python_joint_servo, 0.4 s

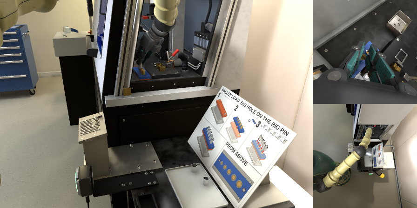R joints 111 -15 44 61 6 -41 102, 792 419 361, -12 65 -76, 98 18 0, 16. Torso joints 784. Camera 205 -518 630, 53 74 -41, 81 -59 0
arm.servo_j([1.943, -0.257, 0.761, 1.072, 0.102, -0.709, 1.786])
arm.gripper.move(0.016)
torso.move(0.784)

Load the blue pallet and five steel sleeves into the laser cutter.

arm.servo_j([1.930, -0.259, 0.756, 1.068, 0.102, -0.703, 1.779])
arm.gripper.move(0.008)
